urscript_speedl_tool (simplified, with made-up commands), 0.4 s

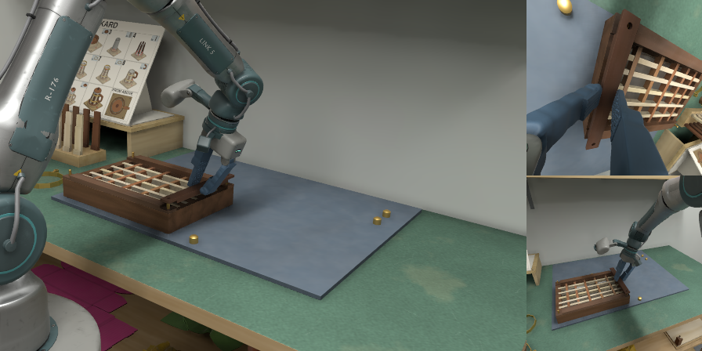R -118 416 1169, -33 92 22, -77 -40 50, 21. Base. Camera 506, 2 32 95, 100 -6 0

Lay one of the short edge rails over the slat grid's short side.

speedl(in_tool([0.002, -0.008, 0.018, 0.00, 0.00, 0.00]), a=5)
rq_move(255)
set_base([0.000, 0.000, 0.000])
